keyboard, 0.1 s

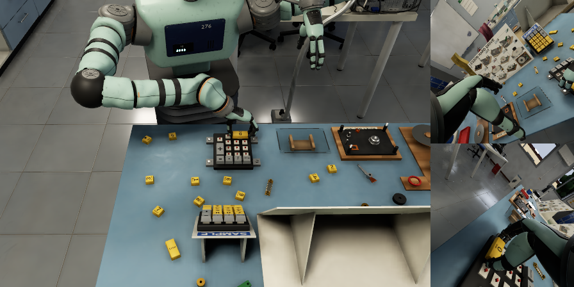R 76 742 751, 4 100 0, 100 -4 0, 42, tips 13 9 105, 18 63 105, 3 64 105. L 242 509 806, 0 100 0, -24 0 97, 81, tips 13 10 103, 18 -89 104, 3 -90 105. Base. Camera 1575, 0 72 69, 100 0 0

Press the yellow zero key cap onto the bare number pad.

R> r1 x14 thumb 0 -11 1 index 0 7 1 middle 0 5 1
